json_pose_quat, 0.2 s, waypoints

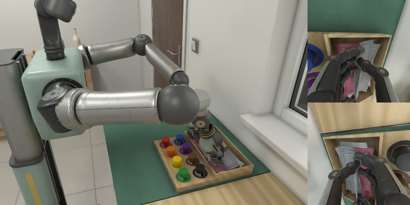R 620 -223 61, 40 0 -92, -92 0 -40, 0, tips 0 -5 143, 23 0 143, 0 12 148, -23 2 144. L 633 -42 57, 41 0 -91, 91 -1 41, 0, tips 0 4 142, 23 -7 144, 0 -13 147, -23 -3 144. Base. Camera 175 -890 721, 23 86 -46, 96 -27 -2
{"right": {"position": [0.620, -0.223, 0.061], "rotation": [0.144, -0.692, 0.692, -0.147], "gripper": 0.000, "thumb": [0.000, -0.005, 0.143], "index": [0.023, 0.000, 0.143], "middle": [0.000, 0.012, 0.148], "ring": [-0.023, 0.002, 0.144]}, "left": {"position": [0.633, -0.042, 0.057], "rotation": [0.149, 0.694, 0.688, 0.149], "gripper": 0.000, "thumb": [0.000, 0.004, 0.142], "index": [0.023, -0.007, 0.144], "middle": [0.000, -0.013, 0.147], "ring": [-0.023, -0.003, 0.144]}, "base": [0.000, 0.000, 0.000]}

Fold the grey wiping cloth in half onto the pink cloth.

{"right": {"position": [0.620, -0.222, 0.062], "thumb": [0.000, 0.006, 0.137], "middle": [0.000, -0.001, 0.143], "ring": [-0.023, 0.001, 0.143]}, "left": {"position": [0.633, -0.040, 0.057], "thumb": [0.000, -0.006, 0.137], "index": [0.023, -0.006, 0.144], "middle": [0.000, -0.002, 0.144], "ring": [-0.023, -0.001, 0.143]}}
